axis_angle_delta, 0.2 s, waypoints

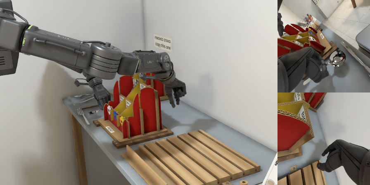R 669 -134 122, 6 -18 -98, 80 59 -6, 14, tips 13 21 105, 13 58 105, 5 36 62, -8 34 56, -18 33 50. L 483 238 14, 10 0 -99, -10 100 -1, 0, tips 14 -32 90, 16 -44 91, 5 -37 56, -8 -35 50, -18 -33 45. Base. Camera 36 -1334 612, 36 88 -31, 92 -39 -6

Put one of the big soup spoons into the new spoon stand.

right position: 0.0 0.0 0.0; thumb: 0.0 0.0 0.0; index: 0.0 0.0 0.0; middle: 0.0 0.0 0.0; ring: 0.0 0.0 0.0; little: 0.0 0.0 -0.1
left position: 0.0 0.0 0.4; rotation: -0.77 0.55 -0.33 0.1; gripper: 0.1; thumb: 0.1 -0.4 -0.2; index: 0.0 0.3 -0.2; middle: -0.1 0.0 0.1; ring: 0.0 0.0 0.0; little: 0.1 0.0 0.1
base: 0.0 0.0 0.0
